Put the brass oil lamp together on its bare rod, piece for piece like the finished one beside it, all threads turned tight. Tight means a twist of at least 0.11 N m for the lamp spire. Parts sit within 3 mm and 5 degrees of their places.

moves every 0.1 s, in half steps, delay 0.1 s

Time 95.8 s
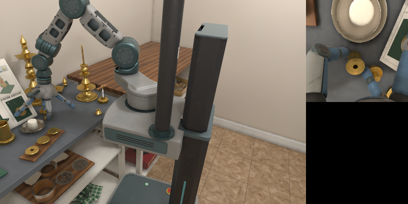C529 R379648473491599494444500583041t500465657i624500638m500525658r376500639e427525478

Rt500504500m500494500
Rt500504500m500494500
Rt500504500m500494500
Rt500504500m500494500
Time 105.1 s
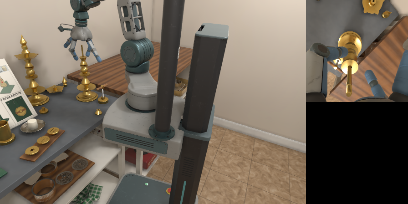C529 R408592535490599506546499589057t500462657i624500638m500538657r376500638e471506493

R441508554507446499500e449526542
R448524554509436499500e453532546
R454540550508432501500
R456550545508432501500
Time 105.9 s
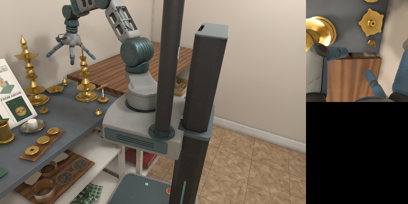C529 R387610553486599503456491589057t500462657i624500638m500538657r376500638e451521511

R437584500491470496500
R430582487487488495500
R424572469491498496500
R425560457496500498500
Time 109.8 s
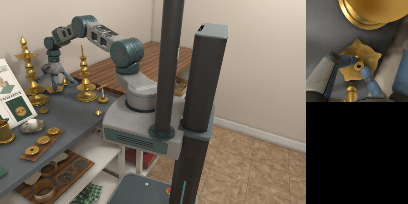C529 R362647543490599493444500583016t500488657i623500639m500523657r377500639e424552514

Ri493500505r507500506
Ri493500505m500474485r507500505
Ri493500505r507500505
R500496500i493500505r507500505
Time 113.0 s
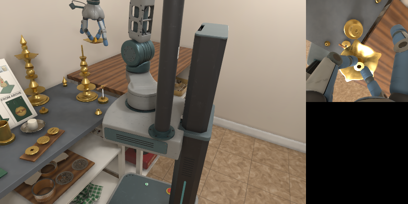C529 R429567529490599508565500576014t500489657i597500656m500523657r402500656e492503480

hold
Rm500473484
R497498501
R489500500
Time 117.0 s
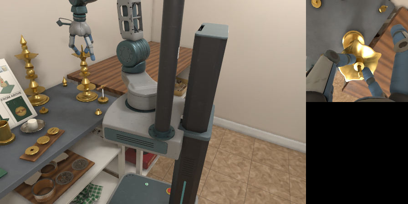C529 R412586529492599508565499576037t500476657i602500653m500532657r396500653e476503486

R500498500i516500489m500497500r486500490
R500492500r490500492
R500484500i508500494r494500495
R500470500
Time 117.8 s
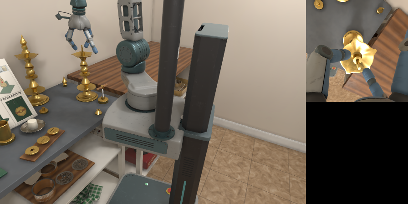C529 R412577529492599509565499576042t500470657i623500639m500531657r376500639e478503485

R498492499
hold
hold
hold
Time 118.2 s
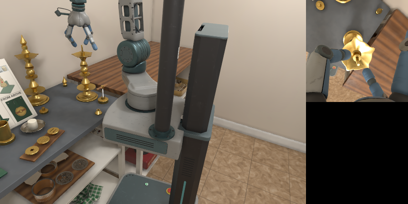C529 R412575529492599509565499576042t500470657i624500639m500531657r376500639e478503485

hold
hold
R500502500
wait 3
Rt500496502i499500501m500503502r501500501
Rt500482505i492500506m500518505r508500506
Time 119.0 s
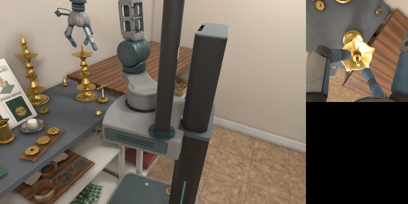C529 R412575529492599509565499576042t500469657i624500639m500531657r376500639e478503485

Rt500464505i481500513m500540505r519500513
Rt500452500i474500516m500553500r526500516
Rt500457496i478500513m500546496r522500513
Rt500473494m500528494
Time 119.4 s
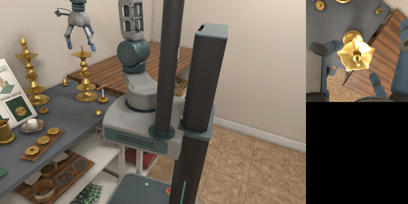C529 R412575529492599509565499576129t500425662i603500653m500574663r397500653e478503485

Rt500488497
hold
Rt500499500
Rt500512500i487500500m500489500r513500500
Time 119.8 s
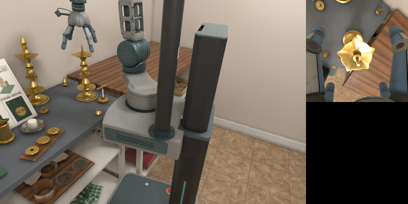C529 R412575529492599509565499576160t500407658i594500658m500593657r406500658e478503485

Rm500488500
Rt500510499m500489500
Rt500510499i490500499m500489499r510500499
Rt500511500i489500500m500489500r511500500
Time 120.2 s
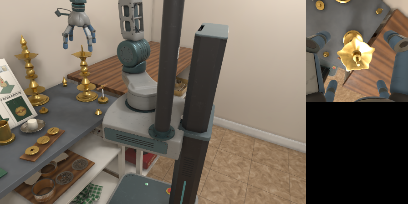C529 R412575529492599509565499576142t500420658i581500658m500581658r419500658e478503485

Rt500512500i489500500m500489500r511500500
Rt500512500i489500500m500488500r511500500
Rt500511500i489500500m500489500r511500500
Rt500512500i489500500m500489500r511500500
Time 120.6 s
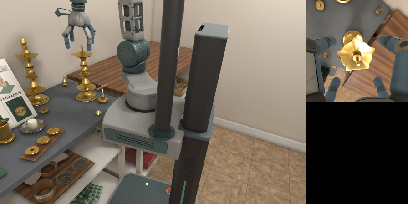C529 R412575529492599509565499576113t500435658i568500658m500567658r432500658e478503485

Rt500512500i489500500m500488500r511500500
Rt500512500i489500500m500488500r511500500
Rt500512500i488500500m500488500r512500500
Rt500512500i488500500m500488500r512500500
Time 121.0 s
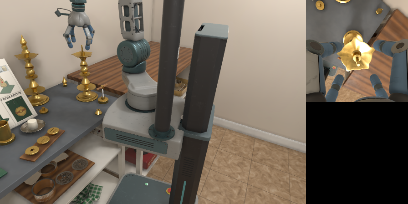C529 R412575529492599509565499576084t500450658i555500658m500553658r445500658e478503485

Rt500512500i488500500m500488500r512500500
Rt500513500i487500500m500487500r513500500
Rt500511500i487500500m500487500r513500500
Rt500506500i487500500m500489500r513500500
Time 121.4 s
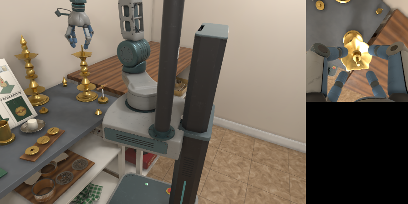C529 R412575529492599509565499576054t500466658i540500658m500539658r460500658e478503485

Rt500503500i494500500m500494500r506500500
Rt500502499i498500499m500498499r502500499
Rt500501500i498500500m500498500r502500500
Ri498500500
Ri498500500r502500500
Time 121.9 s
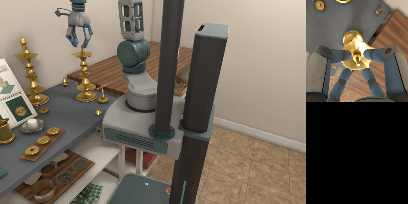C529 R412575529492599509565499576040t500471658i530500658m500530658r469500658e478503485

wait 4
R500496500
R501492498
R499486491
R501484481
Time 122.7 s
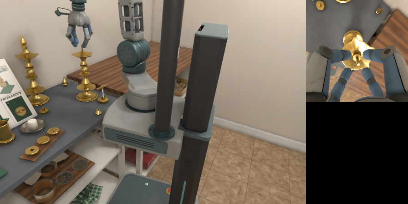C529 R412574528492599509565499576039t500471658i530500658m500530658r470500658e478503485

R503488460500498500500
R509498435501496498500
R513516419499490497500
R517538414498484495500
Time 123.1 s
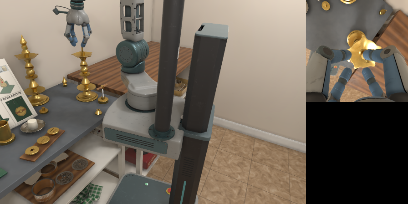C529 R413573518492599509563498578039t500471658i530500658m500530658r470500658e484503480

R525558422496480494500
R531572433494478493500
R535582445494478493500
R540586456494476493500
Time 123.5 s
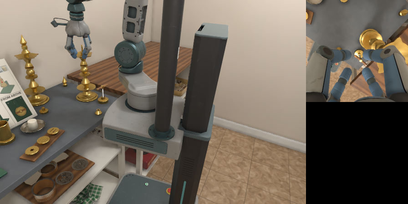C529 R419586502495600506551498586039t500471658i530500658m500530658r470500658e489503478

R542588461496476494500e509500510
R546590467495478496500e504498521
R546588471494482498500e497496524
R543584474496488498500e487496523
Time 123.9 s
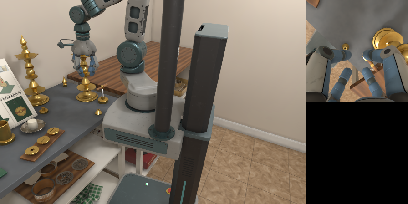C529 R428606494499600502535498594039t500471658i530500658m500530658r470500658e489503481

R538582476496492498500e475500520
R535584477e463506517
R531582482e454512512
R522574487e452518506
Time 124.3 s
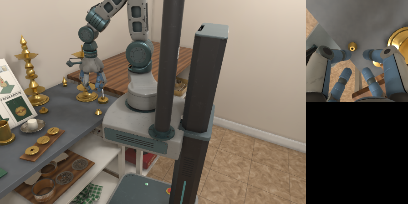C529 R436624489500600500531500595039t500471658i530500658m500530658r470500658e481504485

R511560494e459522505
R503544497e472520504
R501526498e482516501
R500510500500500500500
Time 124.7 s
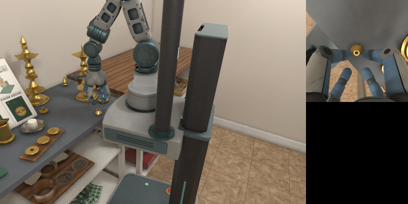C529 R439636488500600500531500595039t500471658i530500658m500530658r470500658e474508485

hold
hold
hold
R500526500t500506500i495500500m500494500r505500500
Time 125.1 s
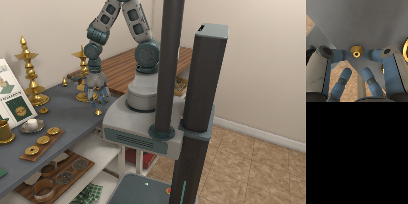C529 R438636488500600500531500595039t500471658i530500658m500530658r470500658e474508485

R503548499
R501552498t500506500i495500500m500494500r505500500
R501540498t500506500i495500500m500494500r505500500
R500528500t500506500i495500500m500494500r505500500
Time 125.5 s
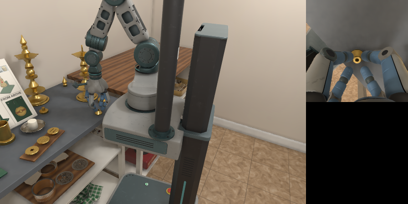C529 R439646487500600500531500595025t500478658i524500658m500523658r476500658e463513486

R500518500t500506500i495500500m500494500r505500500
R500510500t500506500i494500500m500494500r505500500
R500504500t500501500i494500500m500494500r505500500
Ri494500500m500499499r505500500
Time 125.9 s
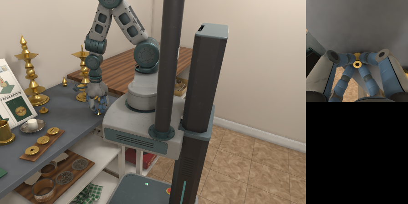C529 R439648487500600500531500595016t500483658i519500658m500518659r482500658e461515486

R501504503i500500499r506500500
Rt500505498i495500497m500493497r504500498
Rt500508496i490500495m500488495r508500495
Rt500508497
Rt500507497i491500496r507500496
Rm500490496
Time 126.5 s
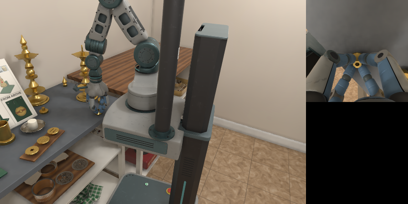C529 R439648487500600500531500595014t500484658i517500657m500517658r484500657e461515486

R502502501
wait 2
R499492502
R496482498e522492500
R491462494500498500500e546486493
R486444492500494500500t500507496i490500495m500488494r508500496e564482491
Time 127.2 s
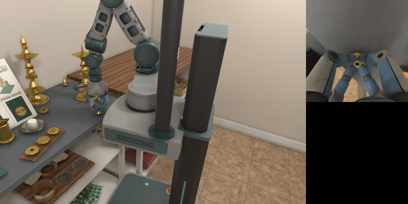C529 R438646487500600500531500595013t500484658i517500657m500517658r484500657e466513485

R485422494500482500500t500508497i489500495m500487494r509500496e581474492
R486406497500470500500t500509496i488500494m500485493r511500495
R490398504500456500500
R495398513502446501500t500510495i486500493m500483491r513500493
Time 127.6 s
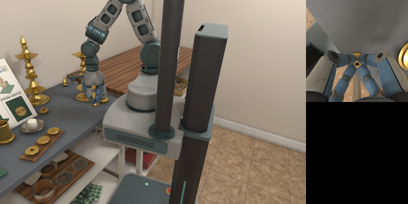C529 R435628486499600500515500599012t500485658i516500657m500516658r484500657e483507484

R497400523502444501500
R497402529504444502500
R495408535504446502500
R493416538503446499500
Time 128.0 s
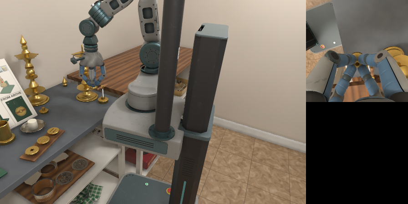C529 R434607491497600502474497597012t500485657i516500657m500516658r485500657e498503484

R492420546503450497500
R490424552502454496500
R487424559499464497500
R481426568499476497500
